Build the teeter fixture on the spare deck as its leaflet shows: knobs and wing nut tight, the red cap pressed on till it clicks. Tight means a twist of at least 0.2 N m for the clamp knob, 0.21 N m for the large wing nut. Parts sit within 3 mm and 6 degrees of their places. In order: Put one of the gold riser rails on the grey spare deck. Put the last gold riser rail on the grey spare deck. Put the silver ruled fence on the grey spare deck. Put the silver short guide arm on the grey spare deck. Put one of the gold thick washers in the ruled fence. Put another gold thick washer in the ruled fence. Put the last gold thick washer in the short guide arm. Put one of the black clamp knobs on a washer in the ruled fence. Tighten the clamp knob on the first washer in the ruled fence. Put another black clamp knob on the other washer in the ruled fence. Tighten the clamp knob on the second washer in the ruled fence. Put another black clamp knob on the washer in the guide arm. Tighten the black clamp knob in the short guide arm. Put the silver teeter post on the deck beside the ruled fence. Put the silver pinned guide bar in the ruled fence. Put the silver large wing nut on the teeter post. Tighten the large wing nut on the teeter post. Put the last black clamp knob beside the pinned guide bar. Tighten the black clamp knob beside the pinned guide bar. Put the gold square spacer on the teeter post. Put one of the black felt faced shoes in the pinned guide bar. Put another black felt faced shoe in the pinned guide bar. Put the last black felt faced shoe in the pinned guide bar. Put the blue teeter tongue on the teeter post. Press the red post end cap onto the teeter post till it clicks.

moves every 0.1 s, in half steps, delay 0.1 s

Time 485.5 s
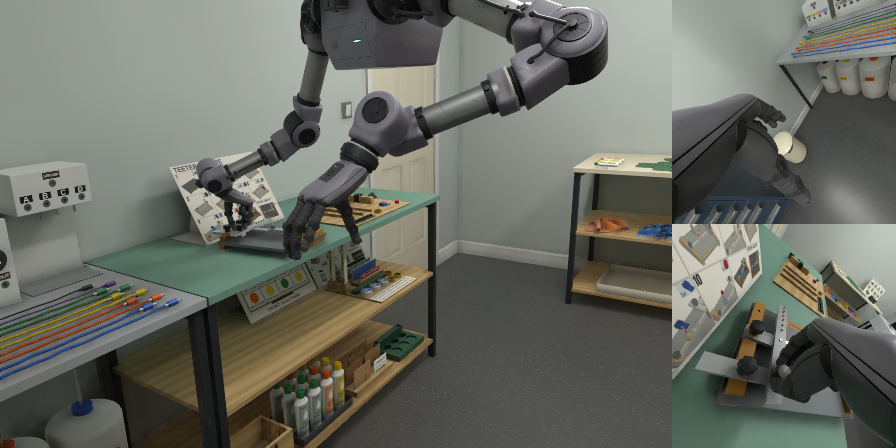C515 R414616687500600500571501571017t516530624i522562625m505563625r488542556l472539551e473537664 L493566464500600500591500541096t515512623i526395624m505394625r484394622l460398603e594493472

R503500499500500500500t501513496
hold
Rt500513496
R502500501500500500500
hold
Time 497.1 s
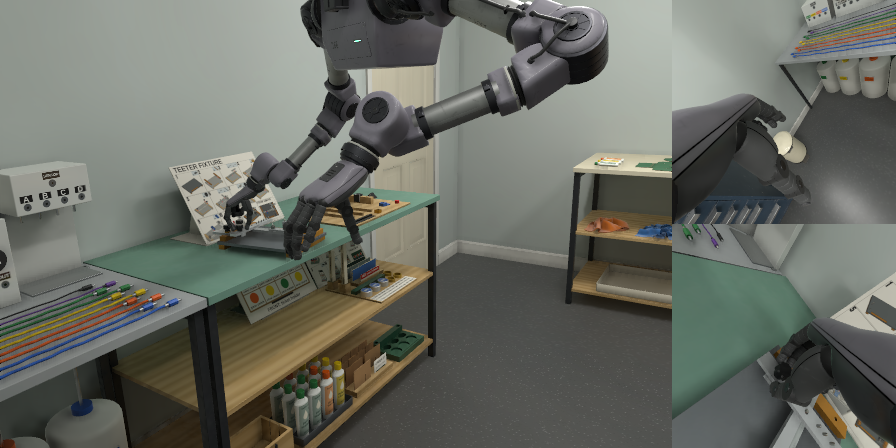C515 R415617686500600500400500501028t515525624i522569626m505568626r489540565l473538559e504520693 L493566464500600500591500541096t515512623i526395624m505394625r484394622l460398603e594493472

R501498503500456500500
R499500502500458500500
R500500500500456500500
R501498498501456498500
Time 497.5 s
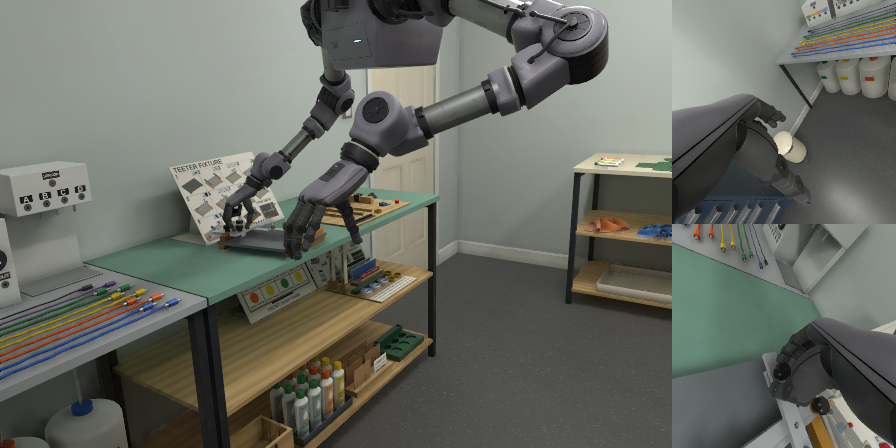C515 R415617687500600500405500468028t515525624i522568626m505568625r489540566l473538559e499515698 L493566464500600500591500541096t515512623i526395624m505394625r484394622l460398603e594493472

R500498500499456497500
R502500501499454497500
R501498498499456497500
R501498498499452497500
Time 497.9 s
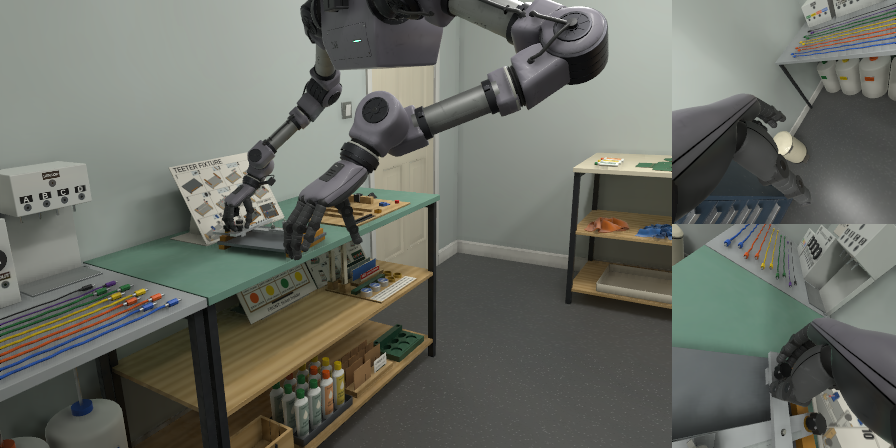C515 R415617687500600501421500439028t515525624i522568626m505568625r489540566l473538559e489509703 L493566464500600500591500541096t515512623i526395624m505394625r484394622l460398603e594493472

R500498500499428497500
R499500502500402500500
R499500502498392499500
R504500502499388497500
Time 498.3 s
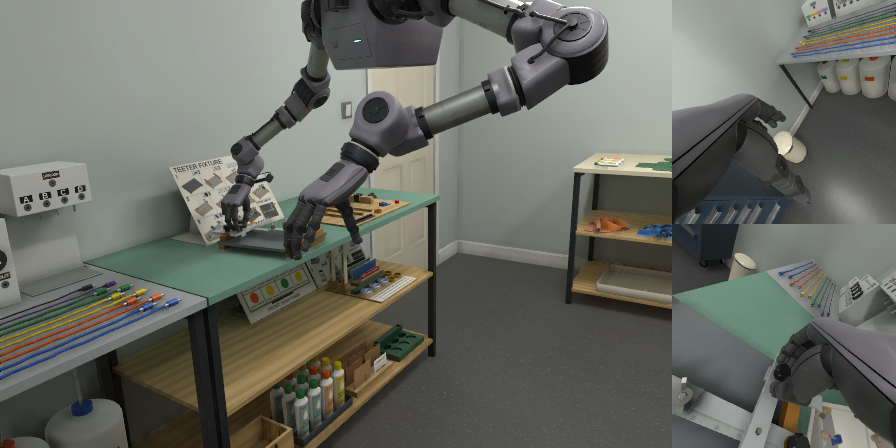C515 R415616687499600501462500407028t515525624i522568626m505568625r489540566l473538559e478512699 L493566464500600500591500541096t515512623i526395624m505394625r484394622l460398603e594493472

R502500501502386496500
R502500501502392496500
R502500501502408496500
R502500501504426495500
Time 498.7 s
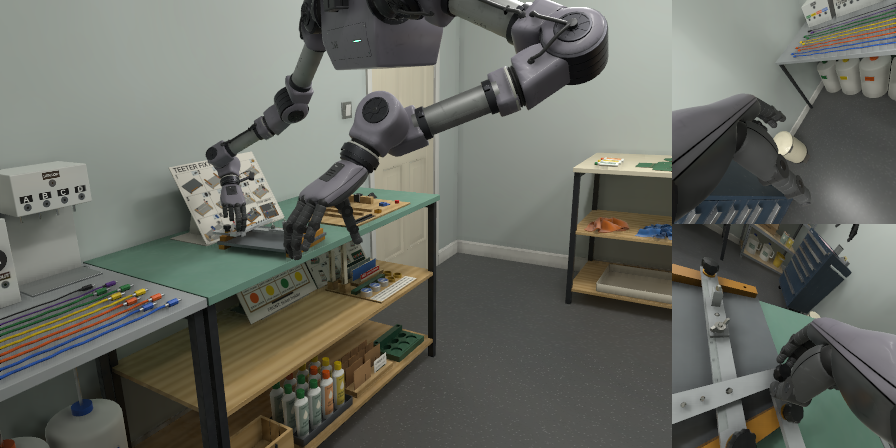C515 R415616687498600499541500409028t515525624i522568626m505568625r489540566l473538559e462521684 L493566463500600500591500541096t515512623i526395624m505394625r484394622l460398603e594493472

R502500501504458495500
R500500500503484497500
hold
R501500498501500498500
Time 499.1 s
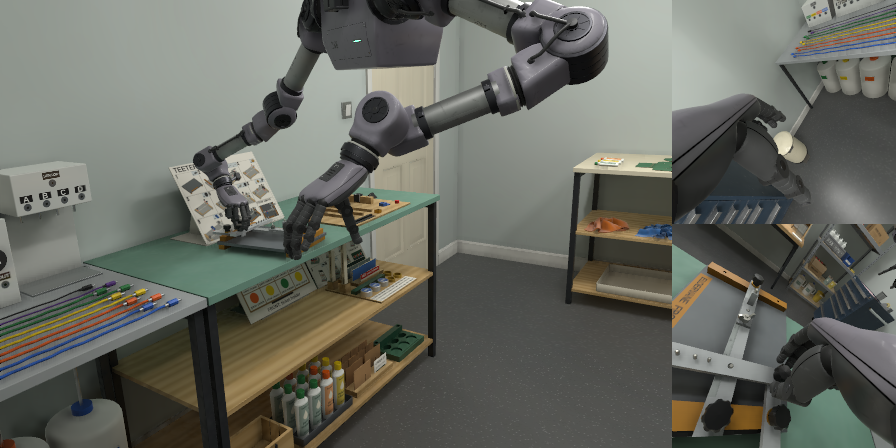C515 R415616688499600500570500428028t515525624i522568626m505568625r489540566l473538559e456523676 L493566464500600500591500541096t515512623i526395624m505394625r484394622l460398603e594493472

hold
hold
Rt500501500i500497499m500498500
R501500503500502500500t500504500i499494499m500495500
R501500503500506500500
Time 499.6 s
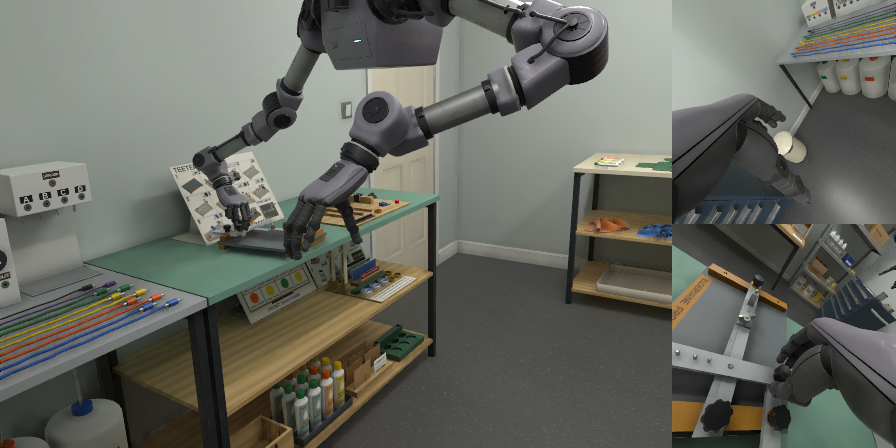C515 R415616687500600500570500428028t515525624i522568626m505568625r489540566l473538559e455523676 L493566464500600500591500541096t515512623i526395624m505394625r484394622l460398603e594493472

R500500500500512500500t500504500i500496500m500495500
R501500498500536500500t500504500m500499500
R501500498500564500500t500502499i500501500m500499499
R502500501500590500500t501507498i500498499m500496498r500500499l500500499
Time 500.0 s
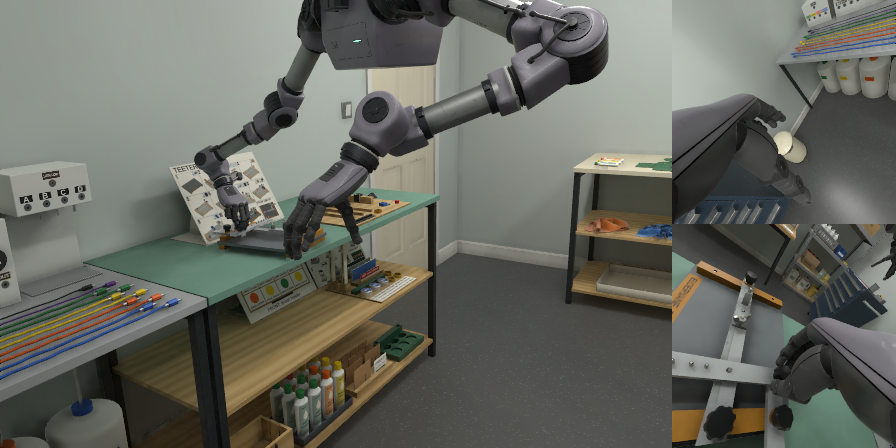C515 R415616687500600500560500420020t515528624i522562625m505564626r489540566l473538559e457523678 L493566463500600500591500541096t515512623i526395624m505394625r484394622l460398603e594493472

R503500499500604500500t502512497i500495499m500493497r500500497l500500497
R503500499499610502500t502513496i500494498m500492497
R501500498499608502500t502512497r500500497
R503498499497602501500i499494498m500491497r500500497l500500498
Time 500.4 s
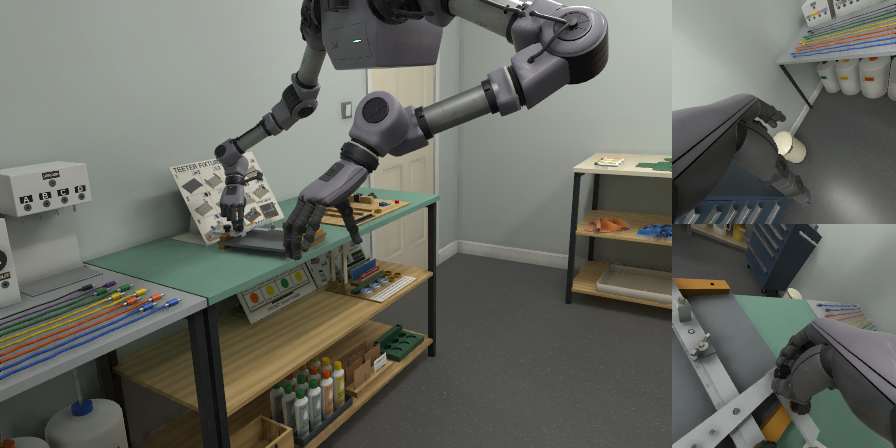C515 R415617687501600501490501400018t515530624i522562625m505564625r489540563l473538557e472516694 L493566464500600500591500541096t515512623i526395624m505394625r484394622l460398603e594493472

R503500499499600502500l500500498
R502500501499582502500r500500497l500500498
R502500501499560502500r500501497l500500498
R502500501499548502500
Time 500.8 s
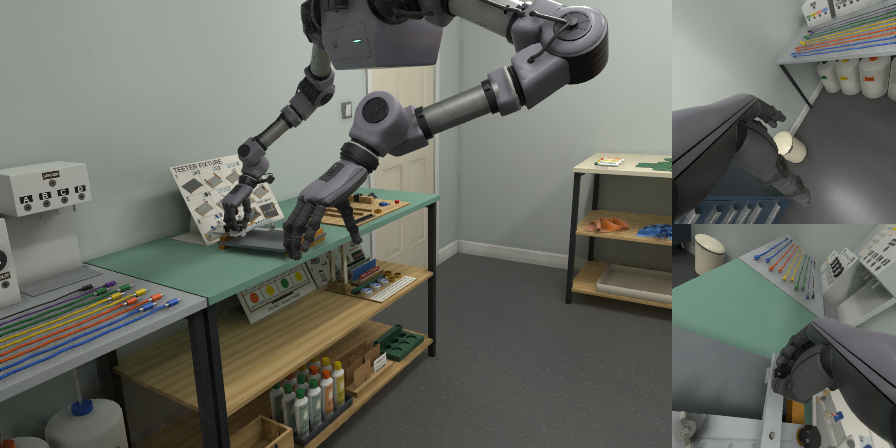C515 R415617687501600500428501430018t515530624i522563625m505564625r489540560l473538555e485509702 L493566463500600500591500541096t515512623i526395624m505394625r484394622l460398603e594493472

R502500501501544503500r500501498l500501498
R502500501501542503500
R502500501502544501500t501511497i499493498r500501498l500501498
R502500501500546500500
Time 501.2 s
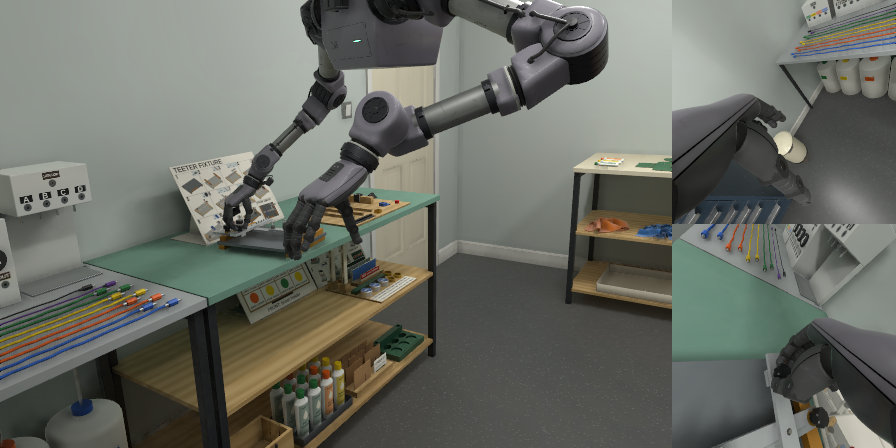C515 R415616686501600500409501458018t515531624i522563625m505564626r488542557l473538553e495512700 L493566463500600500591500541096t515512623i526395624m505394625r484394622l460398603e594493472

R502500501499546502500
R502500501501546503500r500501500l500501499
R502502501502548501500
R500502500502564501500
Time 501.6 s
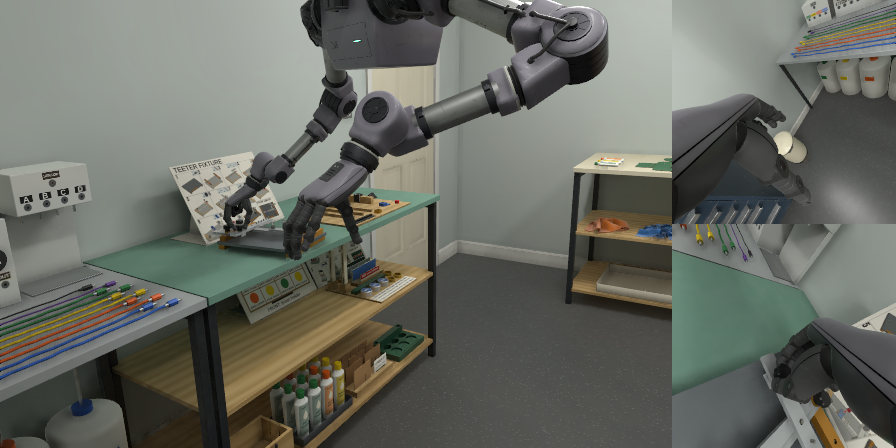C515 R415616686501600499401500490018t515531624i522563625m505564626r488542556l473539551e502518695 L493566463500600500591500541096t515512623i526395624m505394625r484394622l460398603e594493472

R500500500502586501500
R500500500502600501500
R501500503500608500500
R501500503500612500500
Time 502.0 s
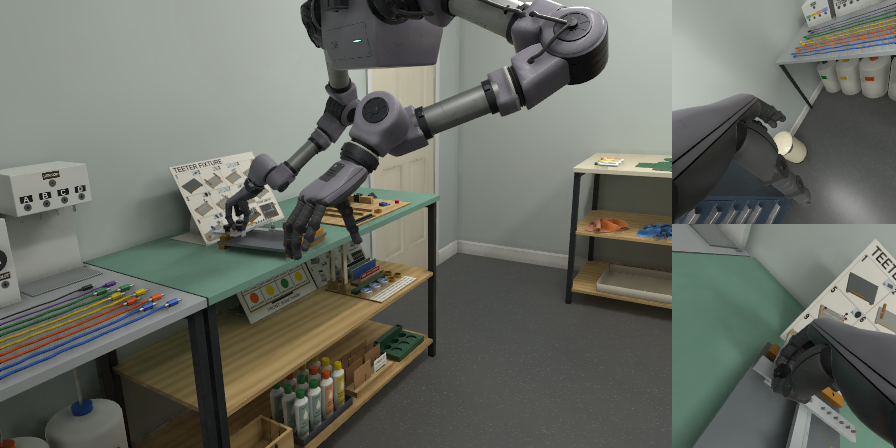C515 R414617686500600499411500547018t515531624i522563625m505564626r488543556l472540551e505525687 L493566464500600500591500541096t515512623i526395624m505394625r484394622l460398603e594493472

R501500503503612499500
R501500503503612499500
R501500503501612498500
R503500503502612496500
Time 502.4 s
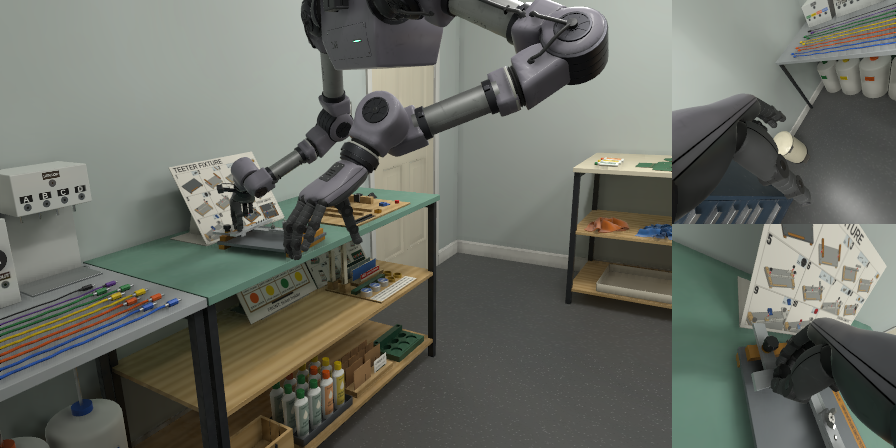C515 R414617687499600499474501597018t516530624i522562625m505563625r488543556l472540551e496535673 L493566463500600500591500541096t515512623i526395624m505394625r484394622l460398603e594493472

R503500503502612496500
R504500502502600496500
R502500501501584498500
R502500501501556498500
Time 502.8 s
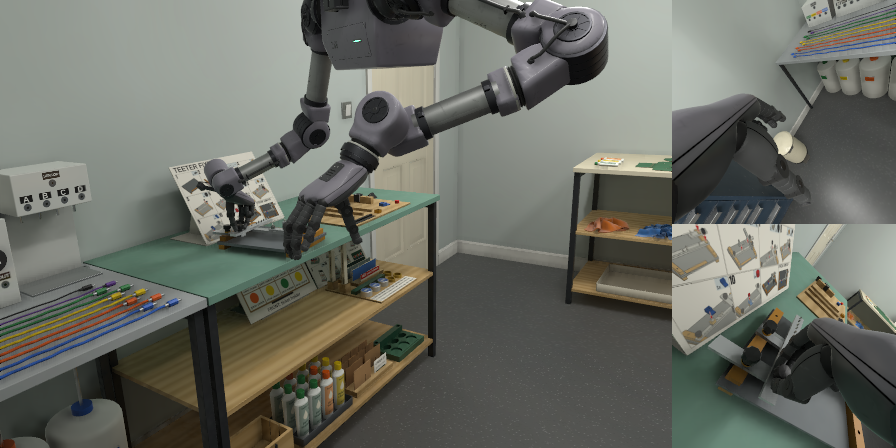C515 R414617687499600500552501586018t516529624i522561625m505563625r488543556l472540551e478538665 L493566464500600500591500541096t515512623i526395624m505394625r484394622l460398603e594493472

R502498501499526497500
hold
Rt500513496m500494497l500501500
R503500499
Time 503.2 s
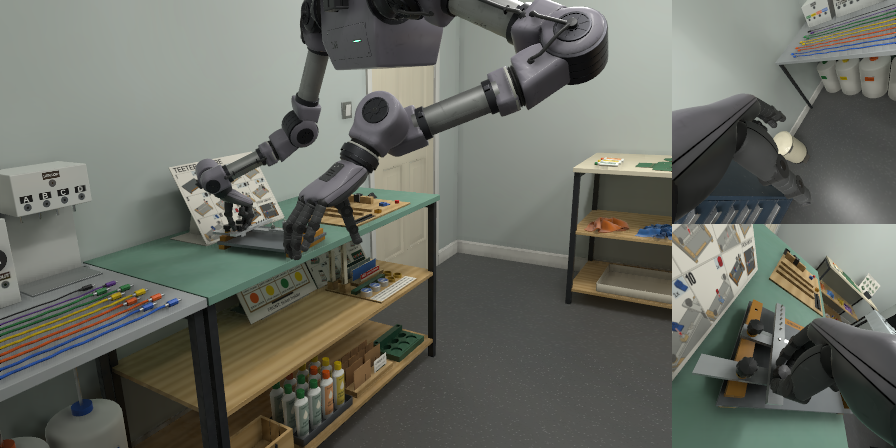C515 R414617687500600500572500570018t516529624i522561625m505562625r488543556l472540551e471537664 L493566464500600500591500541096t515512623i526395624m505394625r484394622l460398603e594493472

Rt500507499i500498500m500497499
R503500499500498500500t501500500i500499500m500499500l500499500
R502500501500496500500t500499500i500501500m500501500
R502500501500494500500
R501500498500478500500t500500499i500501500m500501500
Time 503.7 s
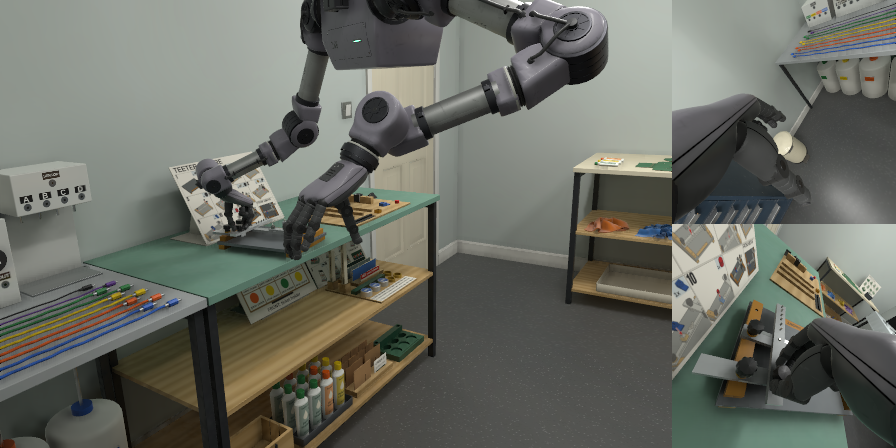C515 R414617688500600500571500571021t516527624i522562625m505563625r488543556l472539551e471537664 L493566464500600500591500541096t515512623i526395624m505394625r484394622l460398603e594493472

R499500497500448500500t500499500i500502500m500502500
R501502498500422500500t500497500i500503500m500503500
R501502498500402500500
R501500498501392503500t500499500i500502500m500502500r500499501l500500501
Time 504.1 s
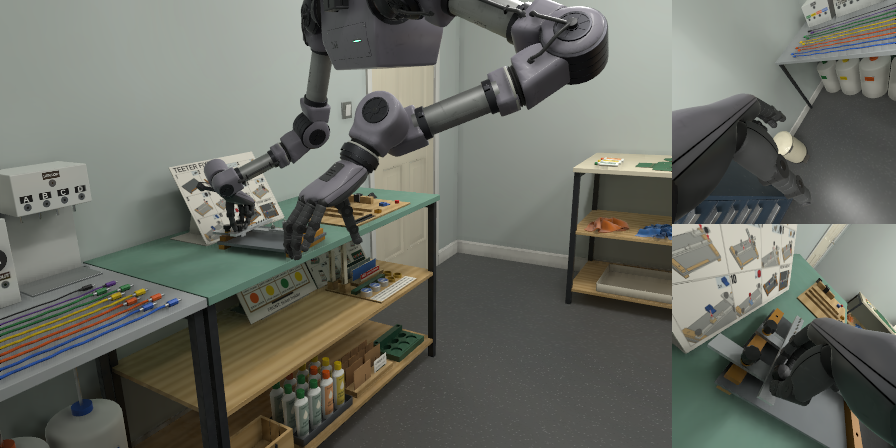C515 R414617687501600499535500594025t516525624i522565625m505566625r488543556l472539551e480538665 L493566464500600500591500541096t515512623i526395624m505394625r484394622l460398603e594493472

R501500498501388503500i500502500m500502500r500498504l500499504
R501500498499388502500t499501500r500498506l500498505
R499498497499388502500i500502500r500498506l500498505
R501498498499388502500r500499505l500499505
